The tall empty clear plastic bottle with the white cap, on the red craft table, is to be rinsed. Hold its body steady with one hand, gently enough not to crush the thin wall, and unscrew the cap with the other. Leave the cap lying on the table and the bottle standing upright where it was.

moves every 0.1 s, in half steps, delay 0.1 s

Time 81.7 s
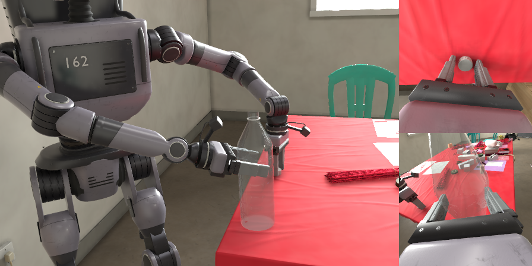C518 R535601494595526514515500401085e415562483 L557641569500600500454500411046e527564630

L497432493497504497500
L495414487494508496500
L493404477491510493500
L489404468488512492500
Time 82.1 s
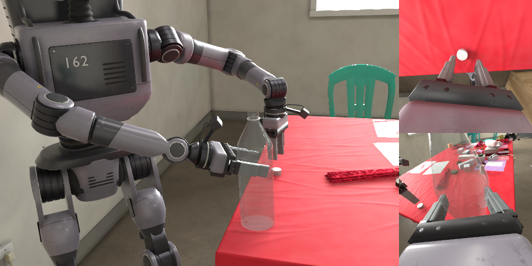C518 R535601494595526514515500401085e415562483 L556625566502600496451498413046e526562633

L486404460487512490500
L483406455487512490500
L483410449489514489500
L481412443489514489500
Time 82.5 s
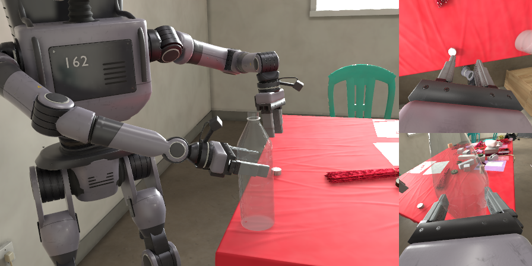C518 R535601494595526514515500401085e415562483 L553604557509599485442493418046e526561633

L476416438487512490500
L475420435487512490500
L475426430488514488500
L474430426488514488500
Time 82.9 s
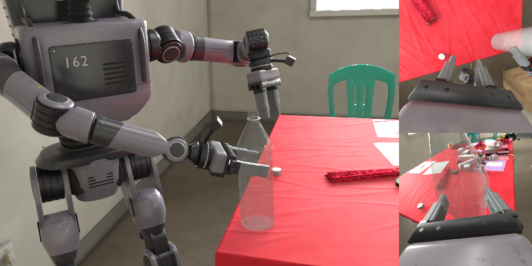C518 R535601494595526514515500401085e415562483 L548586543516596475434492425046e534553626

L471434425486514488500
L470436422486514486492
L468442418488514486500e517404441
L468448412487514484500
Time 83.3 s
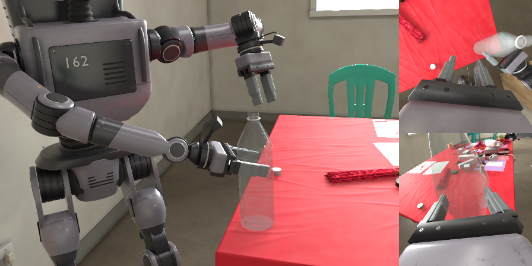C518 R535601494595526514515500401085e415562483 L542571525523591465426493433046e541534617

L468456407485516485500
L470460406484516483500
L470472413485516480500
L474486422486514482500
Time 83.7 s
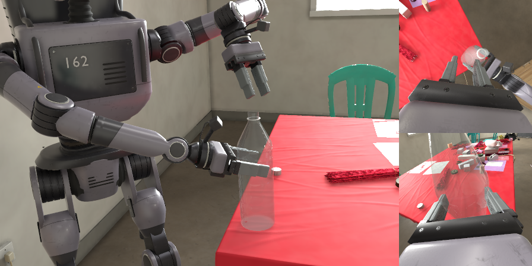C518 R535601494595526514515500401085e415562483 L535561505530583453418497443038e541514601

L481498439491508489500
L485506454
L492506475498502501500
hold
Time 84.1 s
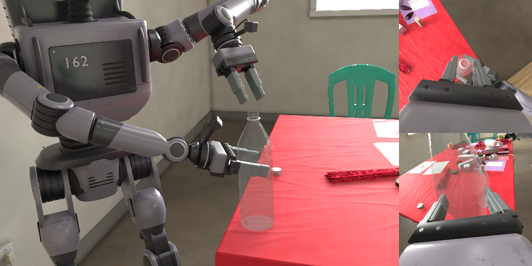C518 R535601494595526514515500401085e415562483 L531561493534578448415501447038e539506588

L503502501498500501500
hold
hold
L500500500
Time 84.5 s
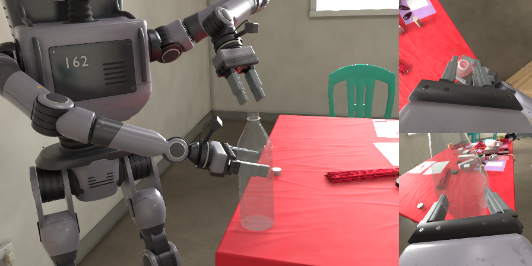C518 R535601494595526514515500401085e415562483 L531561493533578447415500447038e539506588

hold
L501502497
L505506496
L507514495
L506518493
L505520491
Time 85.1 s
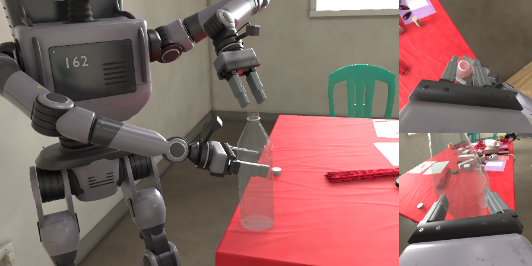C518 R535601494595526514515500401085e415562483 L532563492533578447415500447038e539506587

L506520493
L505518496
L502514499
L502510499
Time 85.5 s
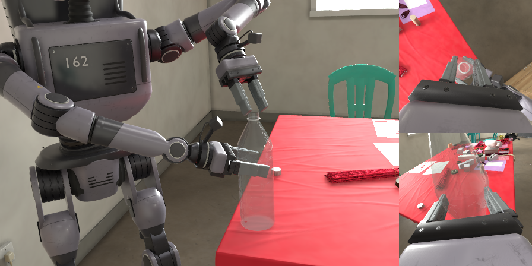C518 R535601494595526514515500401085e415562483 L533567491533578447415500447038e540507585

hold
hold
L499500498500500500495
hold
L500500500
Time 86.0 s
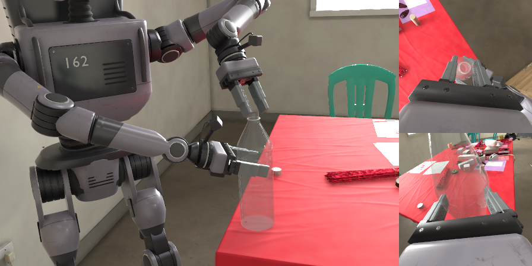C518 R535601494595526514515500401085e415562483 L533568491533578447415500447038e540508585

hold
hold
L500500500500500500495
hold
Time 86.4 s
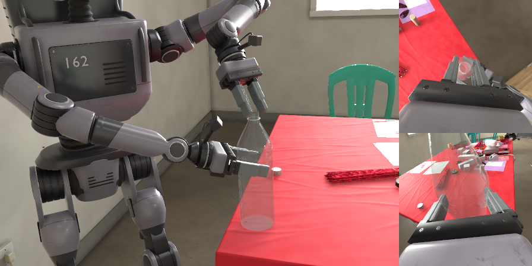C518 R535601494595526514515500401085e415562483 L533568491533578447415500447033e540508585

L500500500500500500495
hold
L500500500500500500495
hold
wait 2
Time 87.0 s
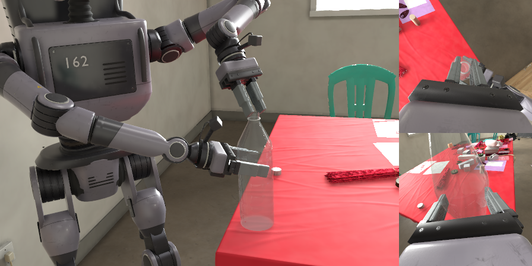C518 R535601494595526514515500401086e415562483 L533568491533578447415500447024e540508585

hold
R502500499502502499510 L500500500500500500505
hold
R500500500500500500500
hold
